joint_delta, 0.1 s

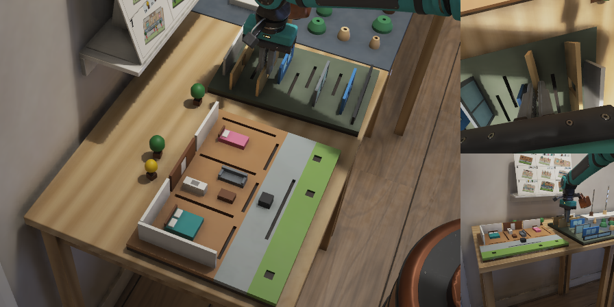R joints 29 12 99 0 68 76, 673 -340 824, -1 0 -100, 96 -27 -1, 5. Camera 702 810 1830, 2 -66 -75, -99 -9 5

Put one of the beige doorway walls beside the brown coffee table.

R493492488500521487495
